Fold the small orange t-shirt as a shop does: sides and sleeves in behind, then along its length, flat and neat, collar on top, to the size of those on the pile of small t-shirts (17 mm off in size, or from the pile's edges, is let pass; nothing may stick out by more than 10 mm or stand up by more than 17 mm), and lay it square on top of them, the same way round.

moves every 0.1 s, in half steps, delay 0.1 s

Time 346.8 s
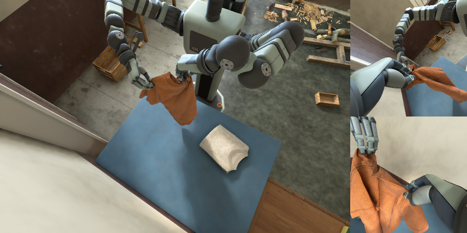C567 R475630341570568477486481403000t513542601i519548606m504548605r489541602e432607447 L509608331493600506588510453000t516460602i518449606m503453605r489458602e581590350

R503446507500524528500 L506504488508480501500
R503442507500522528500 L504502489508480501500
R503440507498522530500 L504502489508480501500
R505440509498524530500e549454504 L503504487508480501500
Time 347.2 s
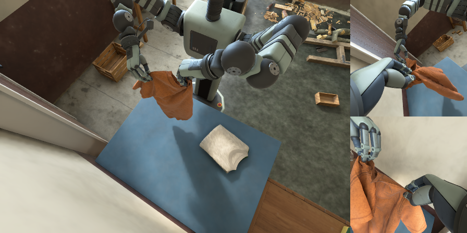C567 R475619342550580466474477406000t513542601i519548606m504548606r489541602e440596451 L509609329491599512593513466000t516460602i518449606m503453604r489458602e584587352

R506438508497524528500e549460497 L501502489510480502500
R506438508499524527500e549464491 L501502489510480502500
R506438508500524528500e554464487 L501502489508480501500
R508444507500522528500e554466484 L502502490508480501500
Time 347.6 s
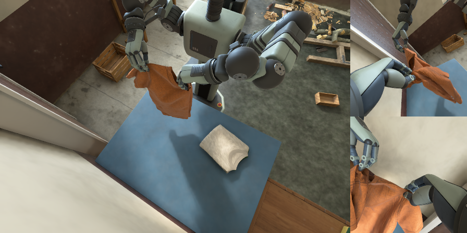C567 R475607343526587459463469412000t513542601i519548606m504548606r489541602e451587451 L509609326488598517597516481000t516460602i518449606m503453604r489458602e585586355

R508448507498522530500e556468483 L502502493508480501500
R508452507498524530500e558472479 L502502493510480500500
R506458508497524528500e556476478 L501502494510480500500
R505464506497524528500e555480476 L501502494508480501500
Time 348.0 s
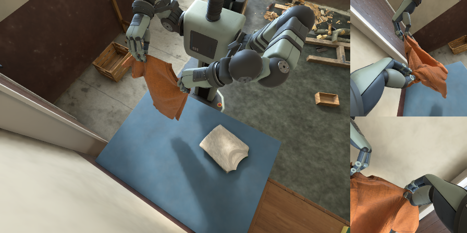C567 R475597344500590456457460419000t513542600i519548606m504548606r489541602e462580448 L509610324485596522599516496000t516459602i518449606m503453604r489458602e586584357

R504472505499520524500e548484477 L500500497507482502500
R504486505500512513500e526492484 L502500499
R501494504499504506500
hold
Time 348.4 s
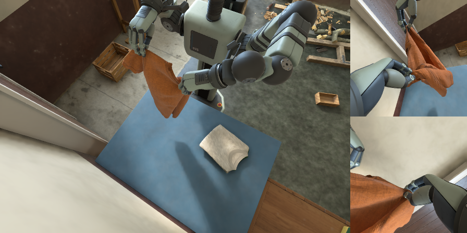C567 R476592344483588456454453425000t513542600i519548606m504548606r489541602e471577444 L510610323482595524598517506000t516459602i518449606m503453604r489458603e587582360

hold
hold
hold
hold
